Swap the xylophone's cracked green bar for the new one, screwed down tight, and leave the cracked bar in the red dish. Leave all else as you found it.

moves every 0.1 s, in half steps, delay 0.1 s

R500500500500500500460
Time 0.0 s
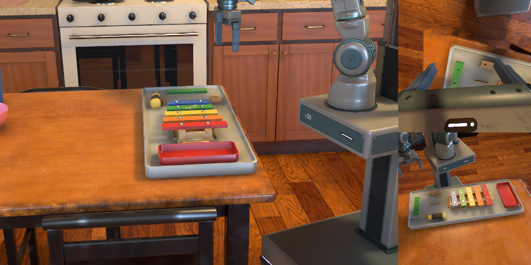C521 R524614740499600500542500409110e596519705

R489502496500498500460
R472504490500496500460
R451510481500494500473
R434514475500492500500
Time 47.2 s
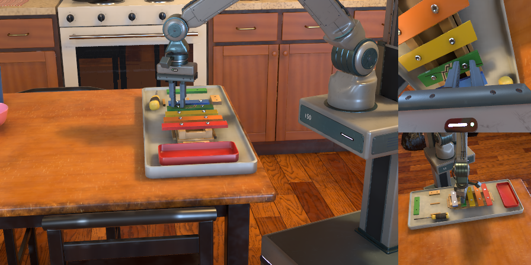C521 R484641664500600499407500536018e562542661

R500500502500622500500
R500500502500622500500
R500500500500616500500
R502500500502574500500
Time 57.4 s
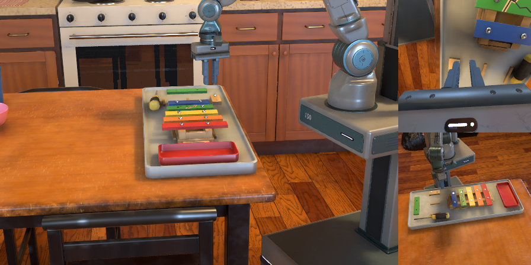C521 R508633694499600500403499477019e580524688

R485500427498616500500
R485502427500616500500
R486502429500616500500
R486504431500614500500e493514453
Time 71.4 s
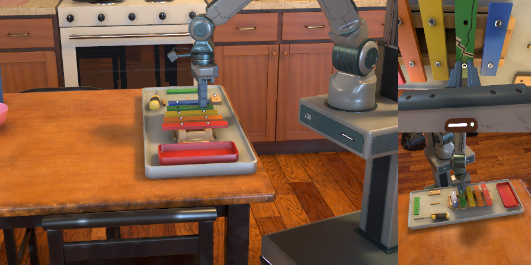C521 R502641666499600499479501598010e575533661

R498500500500376500500
R498500500500376500500
R500500500500376500500
R500500500500376500500
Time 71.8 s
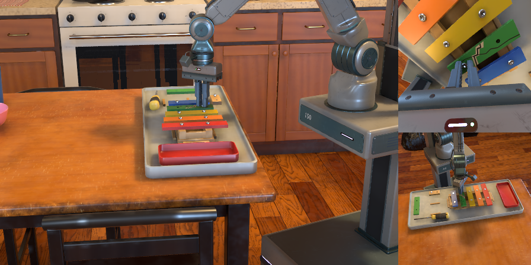C521 R502641667500600499411500546010e573531669

R500500500500376500500
R500500500500376500500
R500500500500376500500
R500500500500378500500
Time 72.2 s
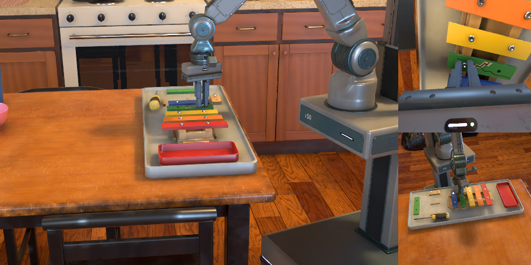C521 R502641667499600500414499450010e572530675

R502500500500378500500
R502500502500376500500
R502500502500376500500
R502500502500376498500
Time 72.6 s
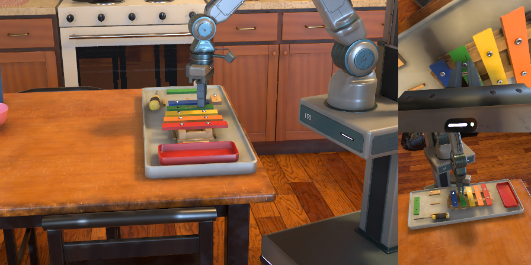C521 R502641667499600499485499401010e571529681

R502500502500376498500
R502500502500376500500
R502500502500378500500
R500500502502378500500
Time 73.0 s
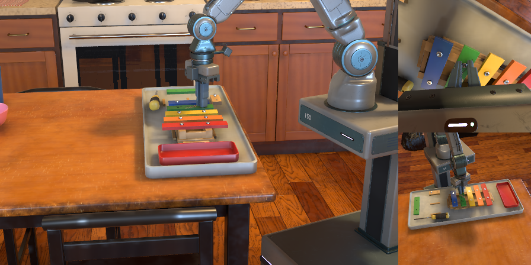C521 R502641666499600499567500426010e570530688

R500500502502376500500
R500500502500376500500
R500500502500376500500
R500500502500376500500
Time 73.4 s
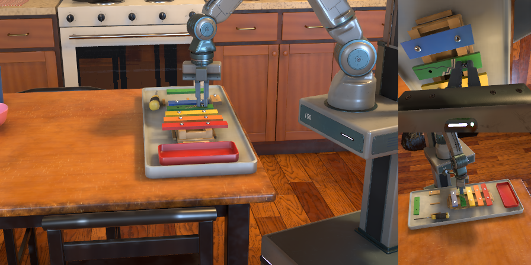C521 R502641666499600499600501506010e568530694

R500500502500378502500
R498500502500378502500
R498500502500384500500
R498500502500426500500
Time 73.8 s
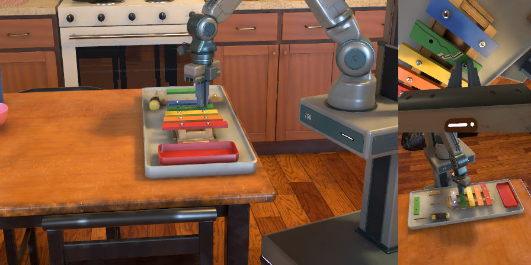C521 R502641667499600500567501574010e566532701

R498500502500480500510
R500500500500544500508
R500500500500594500500
R502500498500620500500
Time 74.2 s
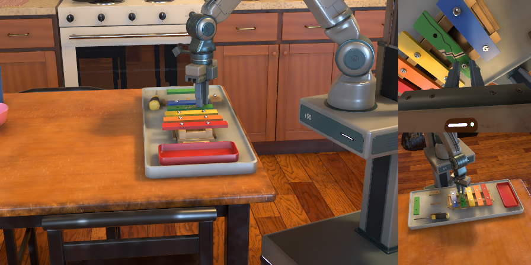C521 R502641667500600499551501586018e565533703

R502500500500624500500
R500500502500624500500
R498498500500624500500
R500498498500624500500
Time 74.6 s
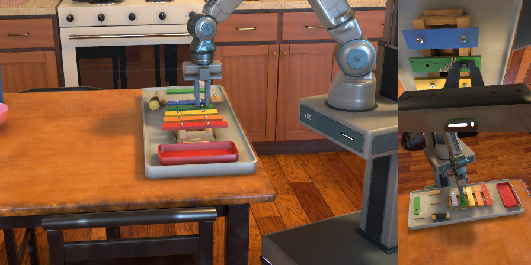C521 R502641667499600499600501505018e568530695

R500500500500624500500
R500500500500624500500
R500500500500624498500
R500500500500622498500
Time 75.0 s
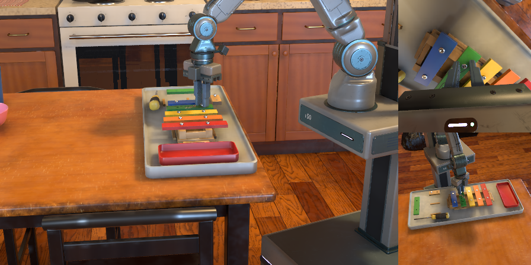C521 R502641667499600499566500425018e570530688

R500500500500622500500
R500500500500624500500
R502500500500624500500
R500500502500624500500
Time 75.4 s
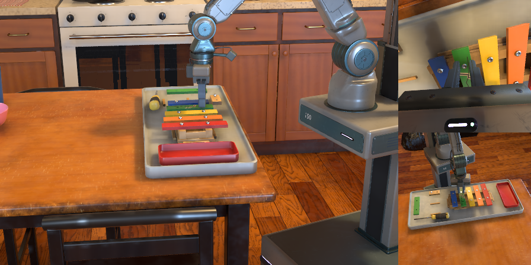C521 R502641667499600499495499400018e571529682

R500500500500624500500
R500500500500622500500
R500500500500622500500e505502477
R500500500500624500500
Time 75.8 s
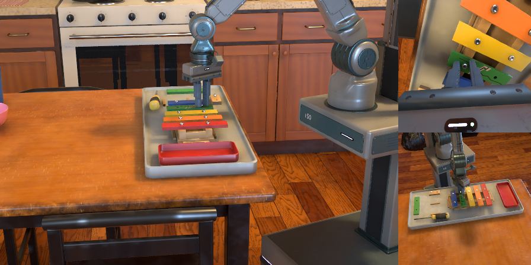C521 R502641667499600499413499450018e572530675

R500500500500624500500
R500500500500624500500
R500500500500624500500
R500500500500624500500
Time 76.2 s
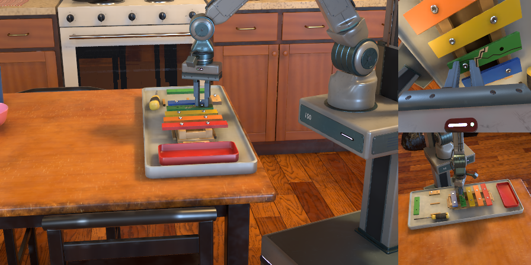C521 R502641667499600499407500537018e573531670

R500500500500622500500
R500500500500622500500
R500500500500616500500
R500500500500574500500
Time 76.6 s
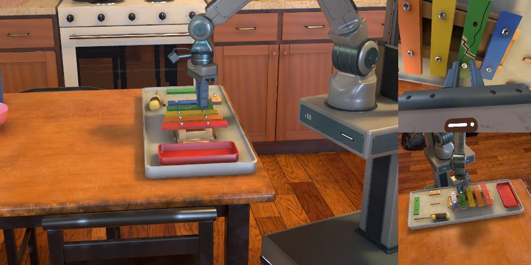C521 R502641667500600499459501591018e574533662

R500500502500528500500
R500500502
R500500500500500500500
R500500498500492500482
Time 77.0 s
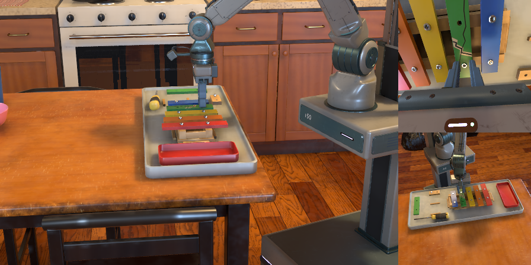C521 R502641667499600499491501600018e575534659

R500500500500450500500
R500498500500404500500
R500498500500380500500
R500498498500378500500
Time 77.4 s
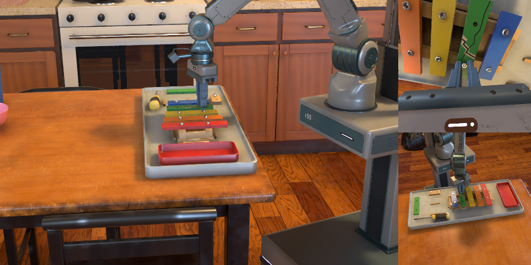C521 R502641667500600499449500586010e574533662

R500498498500378500500
R500498498500376500500
R500498498498376500500
R500498498498376500500
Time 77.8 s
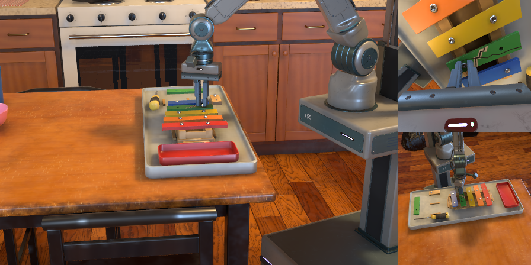C521 R502641667499600500401499514010e573531669

R500498500500376500500
R502498500500376500500
R502498500500376500500
R502498500500376500500
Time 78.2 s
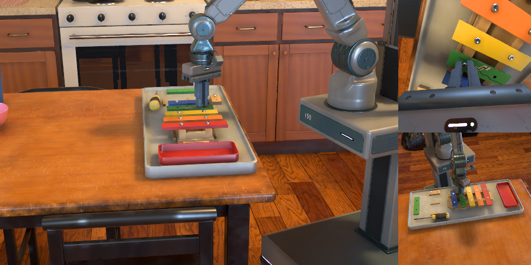C521 R502641667499600500420499441010e572530676

R500498500500376500500
R500498500500376500500
R500498500500378500500
R500498500500378500500
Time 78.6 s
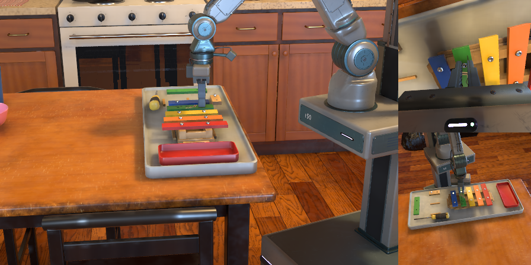C521 R502641667499600499507499400010e571529682

R500498500500376500500
R500498502500376500500
R500498502500376500500
R500498502500376500500
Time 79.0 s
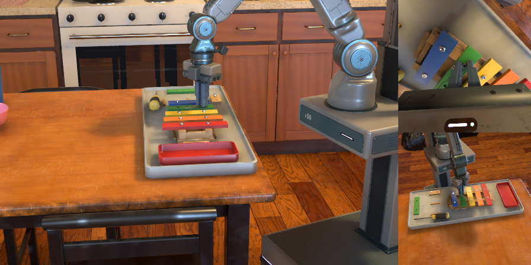C521 R502641666499600499582500443010e569530688

R500498502500376500500
R500498500500378502500
R500498500500378502500e491508538
R500498500500376500500
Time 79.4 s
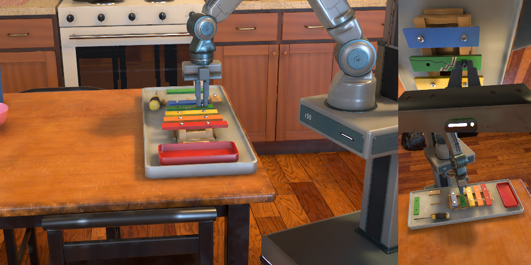C521 R502641667499600499596501527010e568530695

R500498500500376500500
R500498500500376500500
R500500500500376500500
R500498500500376500500
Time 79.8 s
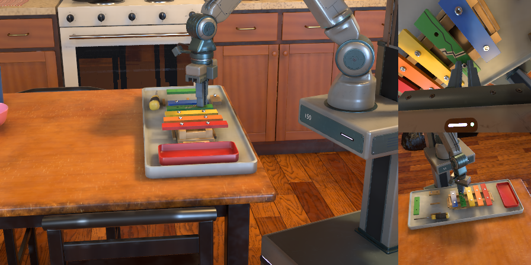C521 R502641667499600500539500592010e566533703

R500498498500378500500
R500500498500386500500e485520547
R500500498498426500500
R500496498498470500500e494512527
